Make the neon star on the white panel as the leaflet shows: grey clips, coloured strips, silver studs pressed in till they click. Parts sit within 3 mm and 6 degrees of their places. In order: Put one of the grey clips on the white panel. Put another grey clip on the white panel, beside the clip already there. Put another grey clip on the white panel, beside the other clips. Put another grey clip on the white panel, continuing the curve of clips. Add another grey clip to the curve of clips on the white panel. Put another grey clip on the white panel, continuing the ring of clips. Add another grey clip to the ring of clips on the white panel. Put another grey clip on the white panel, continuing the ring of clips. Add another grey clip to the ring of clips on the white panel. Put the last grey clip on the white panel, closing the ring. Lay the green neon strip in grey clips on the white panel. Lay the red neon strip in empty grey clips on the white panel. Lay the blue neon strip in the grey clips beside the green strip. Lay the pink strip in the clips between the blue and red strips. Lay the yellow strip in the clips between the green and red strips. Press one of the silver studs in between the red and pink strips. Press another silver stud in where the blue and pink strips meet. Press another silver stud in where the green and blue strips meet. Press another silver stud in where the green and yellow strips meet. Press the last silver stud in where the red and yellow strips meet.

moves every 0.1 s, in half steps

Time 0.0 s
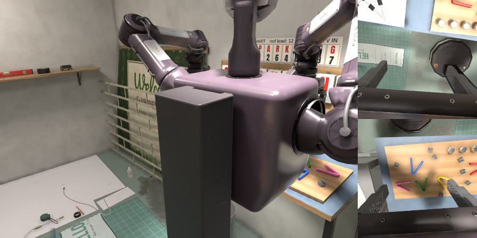C520 R602570458500600500437500577110e592477378 L512574523500600500563500423110e458491471

R500498497 L500498497
B500501501
B501505503
B503511505
B505517508
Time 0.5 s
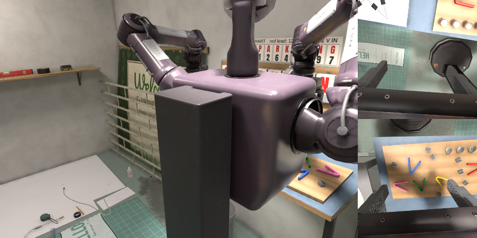C520 R600570461500600500436500577110e591477381 L509574525500600500564500423110e456491472

B506522511
B507527513
B508532515
B509536518
B509540520
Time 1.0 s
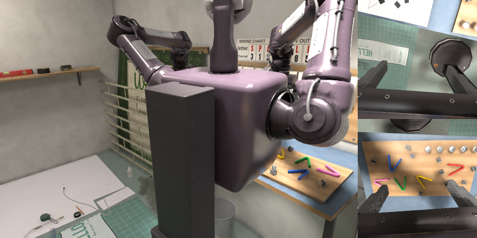C520 R588570482500600500431500573110e584477399 L493574541500600500569500427110e444491483

B510544522
B511547523
B512550525
B513553526
B513555527
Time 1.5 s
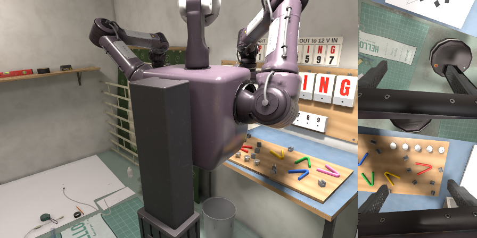C520 R565570513500600500425500566110e569477429 L465574563500600500575500434110e423491500

B513557528
B514558529
B514558529
B514558529
R501500496 B513557528
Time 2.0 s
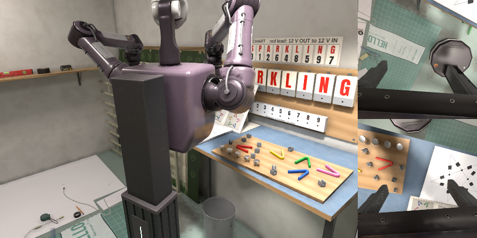C520 R534570546500600500418500557110e548477463 L429574584500600500582500443110e395491517

B513556528
B513555527
B513554527
B512551525
B512548523
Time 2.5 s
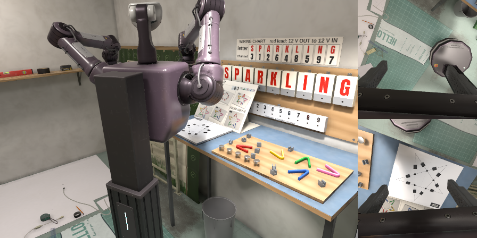C520 R504570573500600500413500549110e525477493 L395574600500600500587500452110e367491532

B511544521
B509539520
B508535517
B508531514
B507526513
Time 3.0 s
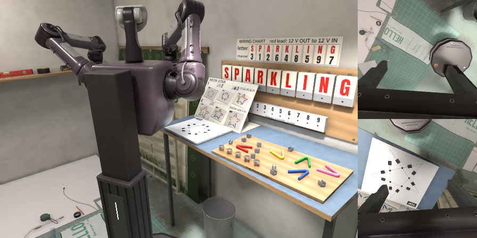C520 R482570590500600500409500543110e507477513 L372574609500600500591500457110e347491540

B505521511
B504516509
B503511506
B501505503
hold
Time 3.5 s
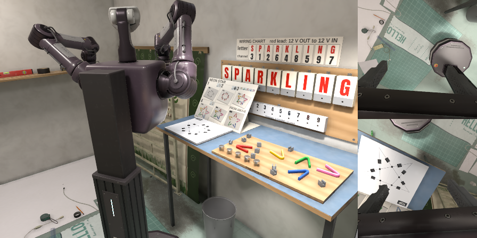C520 R474570595500600500409500540110e499477520 L364574612500600500592500460110e339492542

hold
hold
hold
R497504500500502500460
R509520490500512500460
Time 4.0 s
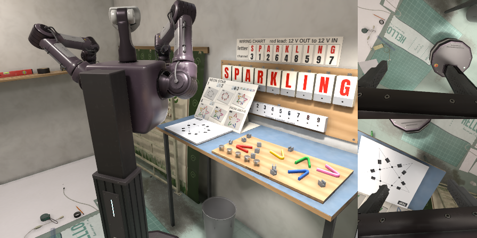C520 R475571594500600500409500542110e500477520 L364574612500600500592500460110e339492542

R528536477500522500460
R549544463500530500500
R562544454500536500500e570502482
R568544448501540499460e592514483
R570544447501540499460e607528485
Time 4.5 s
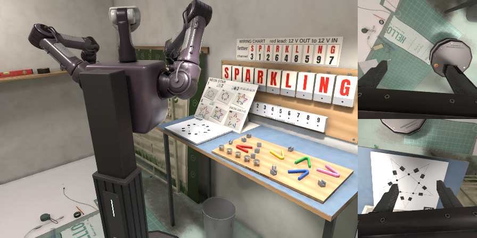C520 R489581584500600500425500566070e515478517 L364574612500600500592500460110e339492542

R570544447499540499463e612540482
R572544446499540499500e611550478
R572544446499540499500e609558471
R572544446500540500500e605566462
R572544446500540500500e601576456
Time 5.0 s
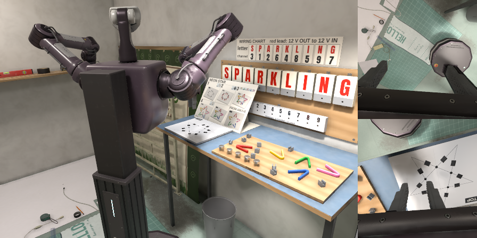C520 R512595568499600500459499591033e544493511 L364574612500600500591500460110e339492542

R572544446500540497500e585572447
R570544447500540497500e571570438
R570542447499540499500e562570432
R572542446499540499500e551562425
R572544446500538500500e537554418
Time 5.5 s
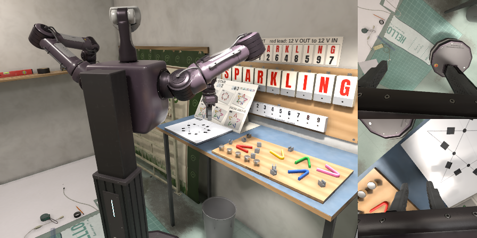C520 R533607554500600500496500600033e563511495 L364574612500600500592500460110e339492542

R570544447501538499500
R570544447500540497500e527570418
R569544449499540499500e522582418
R564544452500538500500e512586423
R550548461501534499500e505574437
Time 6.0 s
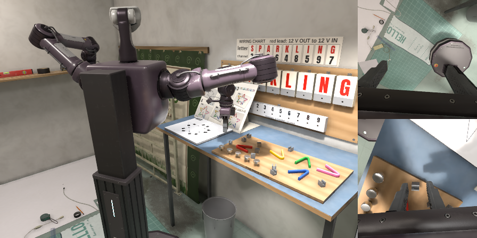C520 R552619540499600500533500594033e569530474 L364574612500600500591500460110e339492542

R536550471500528497500e500552457
R520538486499518499500e500530479
R507522495499508499500e501520490
Re500510494
hold
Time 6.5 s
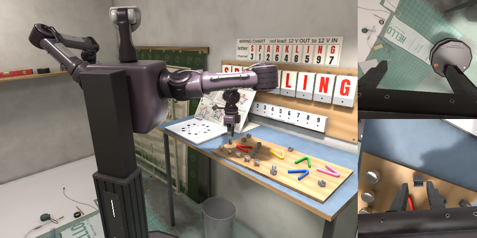C520 R556626537500600499544501590033e569537470 L364574612500600500592500460110e339492542

R497500500
hold
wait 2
R494500500
R493500499
hold
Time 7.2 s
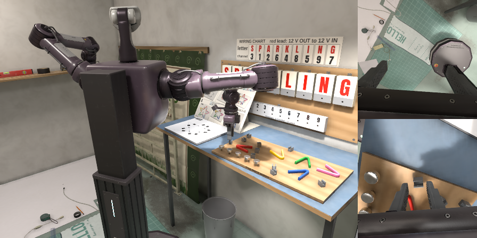C520 R556626537500600499543500590033e569537470 L364574612500600500592500460110e339492542

hold
hold
R499510501
R501522501
R501526501
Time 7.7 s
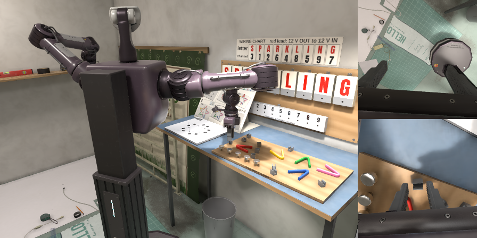C520 R556630537500600499543500590033e569537471 L364574612500600500592500460110e339492542

R501522501
hold
R497502500
R496500499501502499467
hold
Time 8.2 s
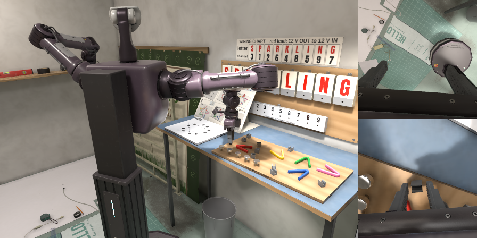C520 R557632538501600500544500590033e569538471 L364574612500600500592500460110e339492542

hold
hold
hold
hold
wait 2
R497480500
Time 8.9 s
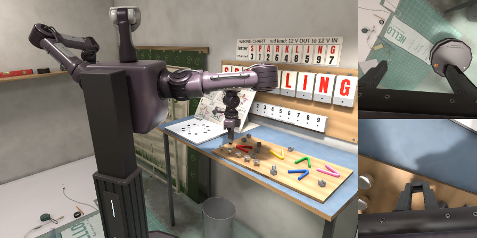C520 R557632538501600500544500590019e569538471 L364574612500600500592500460110e339492542

R496462502
R490454515500510500500
R484458534500518500500
R475474558500522500500
R469492574500524500500
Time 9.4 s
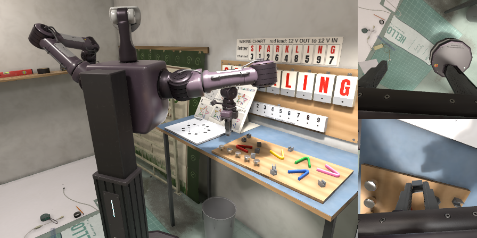C520 R554622545501600500554500584019e570533478 L364574612500600500592500460110e339492542

R464500580500522500500
R463500582501522501500
R465500581501522501500
R465500581500522500500
R465500581501524499500
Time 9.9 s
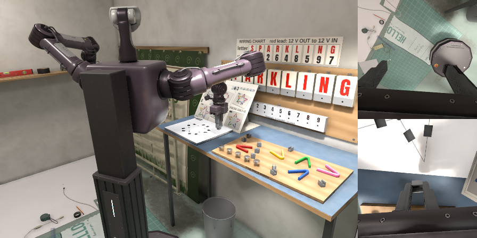C520 R545622568500600499571501570019e566528504 L364574612500600500592500460110e339492542

R464500580503524500500
R464500580503522500500
R465500581500522500500
R465500581500522500500
R465500581501522499500
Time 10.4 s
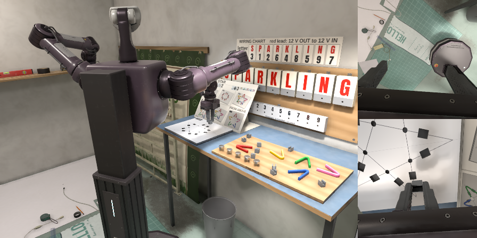C520 R536622588500600499584501555019e556529526 L364574612500600500592500460110e339492542

R465504579501522499500
R466508574501522499500
R474516560501522499500
R481524542503522500500
R489524522503516500500
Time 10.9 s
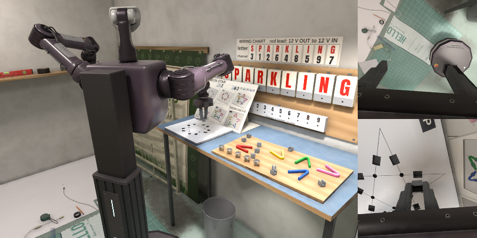C520 R528625609500600500594500533019e543534541 L364574612500600500592500460110e339492541

R495520509500508500500
R497510503
hold
hold
hold
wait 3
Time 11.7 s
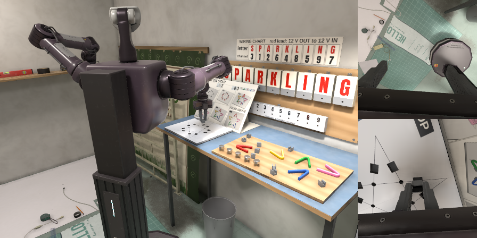C520 R528628610500600500595500530019e542536542 L364574612500600500592500460110e339492541

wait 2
R500508497
R500516497
R500518497
R499514499
R497514500
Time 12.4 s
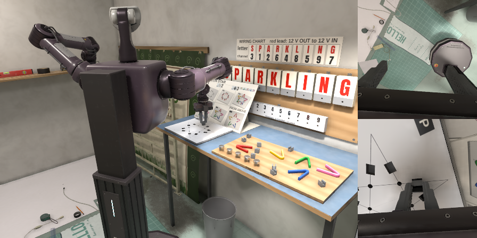C520 R528631610500600500595500530019e542537543 L364574612500600500592500460110e339492541

R497514500
R499514499
R499512499
R497508497
hold
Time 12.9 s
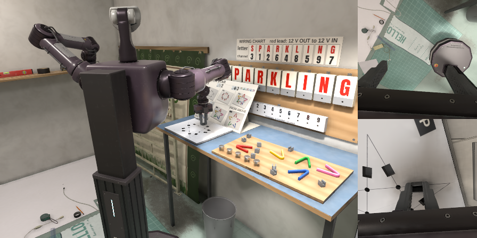C520 R528634610500600500595500530019e541539543 L364574612500600500592500460110e339492541

hold
R499500499
hold
hold
hold
R499500499500500500510
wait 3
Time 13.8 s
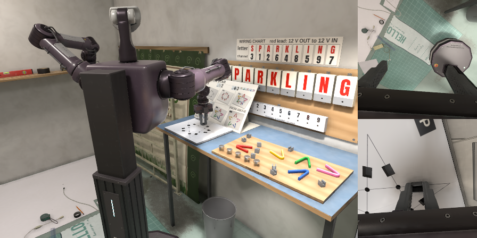C520 R528634610500600500595500530019e541539543 L364574612500600500592500460110e339492541

hold
hold
R496494499
R496476499
R501460493501498499504
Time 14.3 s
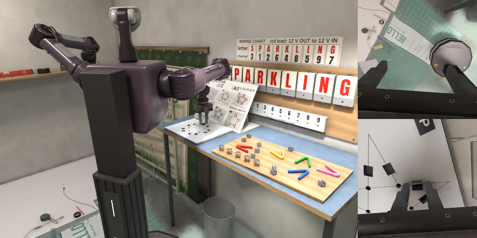C520 R528632610500600500595500530029e542538543 L364574612500600500591500460110e339492541

R513452482501496499500e525466474
R528456469500494500500e530456466
R542476452499494501500
R554494441500494500500
R561500434500494500500
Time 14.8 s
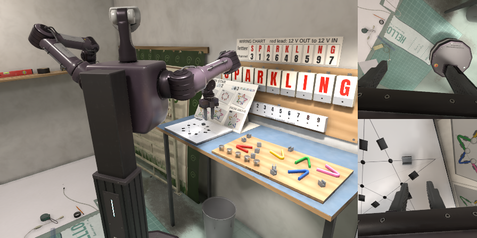C520 R538623600500600500594500535033e551529532 L364574612500600500592500460110e339492541

R562500432500492500500
R561500434499492499500
R560500435499492499500
R560500435500494500500
R561500434499494501500
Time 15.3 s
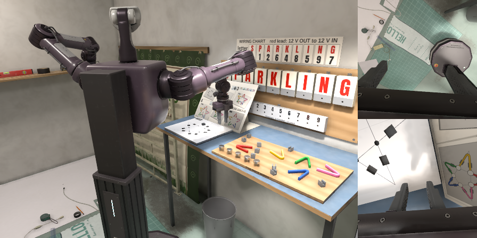C520 R556623582500600501591500541033e563529513 L364574612500600500592500460110e339492542

R562500432499492499500e524498433
R561500434500492500500e523504429
R561500434500494500500e520514429
R561500434499494499500
R558500437499494499500
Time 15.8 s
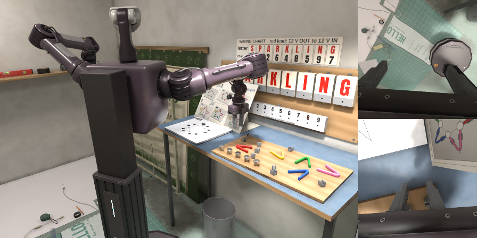C520 R574623564500600500588500548033e569530495 L364574612500600500591500460110e339492542

R550502443500494500500
R540506455500494500500
R526510470499494499500
R512514484499494499500
R502514494500494500500
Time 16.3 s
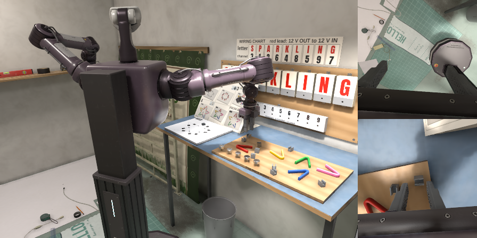C520 R584625553500600500585500553033e570533485 L364574612500600500592500460110e339492542

R499508499
hold
hold
hold
hold
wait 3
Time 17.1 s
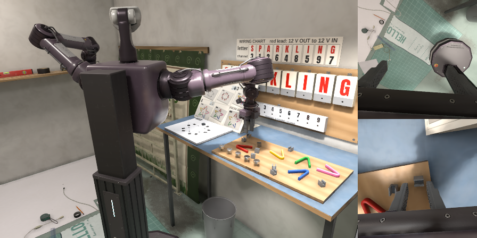C520 R584626553500600500584500554033e570533485 L364574612500600500592500460110e339492542

R497510503
R499522504
R499526501500498500500
R500522500
R499512499
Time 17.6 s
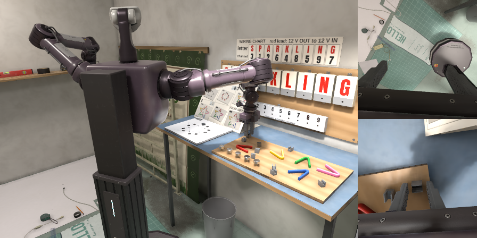C520 R585632554500600500584500555033e570534487 L364574612500600500592500460110e339492542

hold
hold
R497500500500500500467
hold
hold
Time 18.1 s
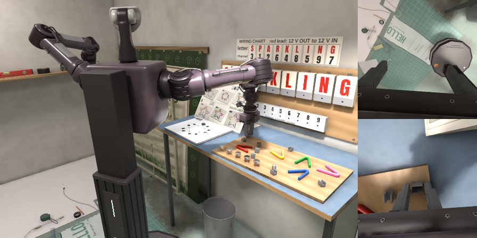C520 R585632554500600500584500555026e570534488 L364574612500600500592500460110e339492542

hold
hold
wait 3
R499480499
R494460500
R482452511500496500500
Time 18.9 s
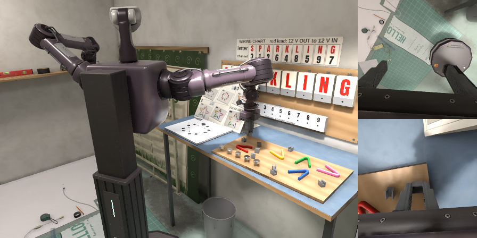C520 R584628554500600500584500555019e570533487 L364574612500600500592500460110e339492542

R470456525499490499500
R453474541499488499500e495482536
R440492553500490500500e493484547
R433500561500490500500e489486557
R429500562500488500500
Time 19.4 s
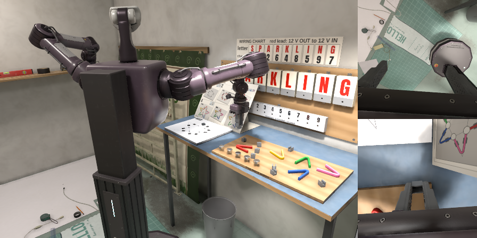C520 R572622566500600500578500563019e568529498 L364574612500600500592500460110e339492542

R427500564500488500500
R429500562501490501500
R430500564501490501500
R430500564500490500500
R429500565501488499500
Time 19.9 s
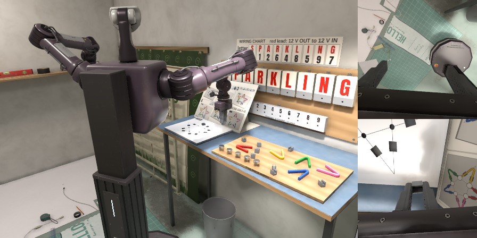C520 R553622584500600499571500570019e561527516 L364574612500600500592500460110e339492542

R427502564501488499500
R430504561500490500500
R437508556500490500500
R450516544501490501500
R465526531501490501500
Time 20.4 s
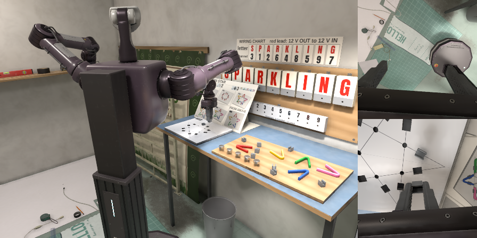C520 R535624600500600499563500577019e550529533 L364574612500600500592500460110e339492542

R480524517501492499500
R490520505501494499500
R496510502
R499504499500498500500
R499500499
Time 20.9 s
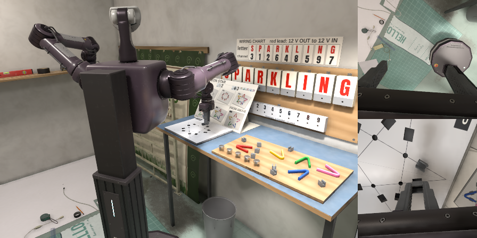C520 R533628603500600500559500580019e548532536 L364574612500600500592500460110e339492541

hold
hold
R499506499
R500514497
R500518497
R500516497
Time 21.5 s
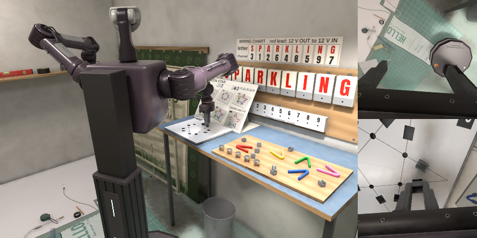C520 R534631602500600500559500581019e548533537 L364574612500600500592500460110e339492541

R499514499
R497512500
R496512499
R497514497
R499508499
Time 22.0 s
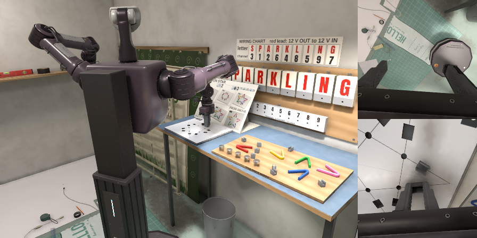C520 R533634602500600500559500581019e548535537 L364574612500600500592500460110e339492541

hold
hold
R499502499500500500510
hold
hold
hold
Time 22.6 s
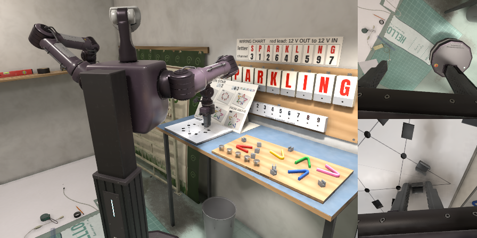C520 R534634602500600500559500581029e548535537 L364574612500600500592500460110e339492542

hold
hold
R496488499
R497470500
R502456491500504500500
R511450478500512500500e522468469
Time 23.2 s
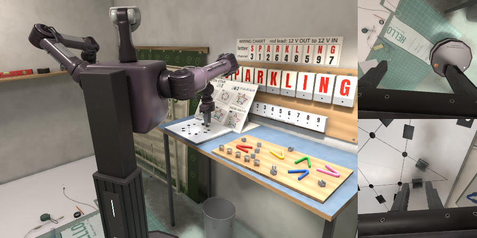C520 R534629602500600500560500580029e549532535 L364574612500600500592500460110e339492541

R523458459500516500500
R536480441500516500500
R545496428500516500500
R552500420500518500500
R552500417499518499500
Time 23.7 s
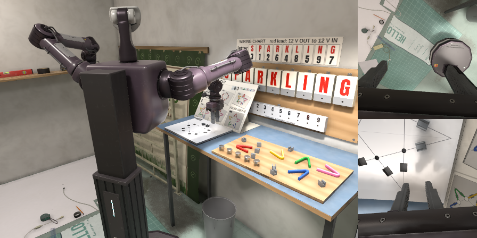C520 R545623585500600501572500569029e560528518 L364574612500600500592500460110e339492542

R550500416499516499500
R552500417500516500500
R553500416500518500500
R553500416500518500500
R552500417500516500500
